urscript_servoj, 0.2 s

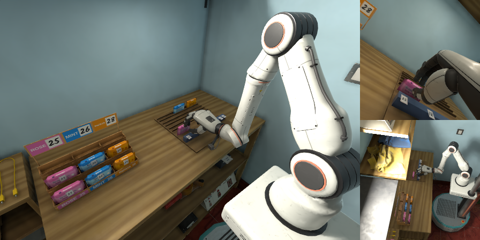R joints 14 36 141 6 -89 27, 618 -21 912, 65 7 -76, 75 9 65, 16, tips 21 48 177, 34 86 178, 9 84 178, -14 57 94, -30 56 84. Torso joints 578. Base. Camera 56 459 1493, 65 -48 -59, -57 -82 4
servoj([0.2399, 0.6301, 2.4574, 0.1041, -1.5570, 0.4706])
rq_move(226)
set_thumb([0.021, 0.048, 0.177])
set_index([0.034, 0.086, 0.178])
set_middle([0.009, 0.084, 0.178])
set_ring([-0.014, 0.057, 0.094])
set_little([-0.030, 0.056, 0.084])
set_torso([0.578])
set_base([0.000, 0.000, 0.0000])

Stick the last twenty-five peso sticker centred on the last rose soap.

servoj([0.2266, 0.7233, 2.4748, 0.2154, -1.7918, 0.5343])
rq_move(232)
set_thumb([0.021, 0.049, 0.177])
set_index([0.034, 0.085, 0.178])
set_middle([0.009, 0.083, 0.178])
set_ring([-0.015, 0.057, 0.094])
set_little([-0.030, 0.056, 0.085])
set_base([0.000, 0.000, -0.0001])
